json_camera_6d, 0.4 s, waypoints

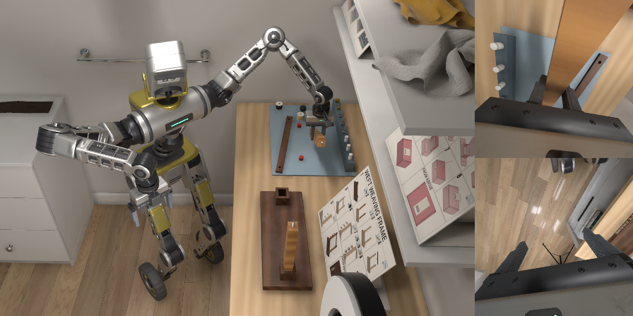R -267 175 1497, 0 73 68, 79 -42 45, 110. L 332 -88 1965, 1 74 67, -100 -1 2, 30. Base. Camera 1437, 0 -73 -68
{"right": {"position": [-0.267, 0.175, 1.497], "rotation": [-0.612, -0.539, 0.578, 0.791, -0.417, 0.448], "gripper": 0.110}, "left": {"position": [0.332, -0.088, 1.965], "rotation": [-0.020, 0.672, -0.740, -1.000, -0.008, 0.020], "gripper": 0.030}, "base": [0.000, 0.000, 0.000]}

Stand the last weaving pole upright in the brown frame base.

{"right": {"position": [-0.267, 0.175, 1.497], "rotation": [-0.612, -0.538, 0.579, 0.791, -0.418, 0.448], "gripper": 0.110}, "left": {"position": [0.266, -0.055, 1.856], "rotation": [-0.014, 0.298, -0.954, -1.000, -0.014, 0.011], "gripper": 0.000}, "base": [0.000, 0.000, 0.000]}
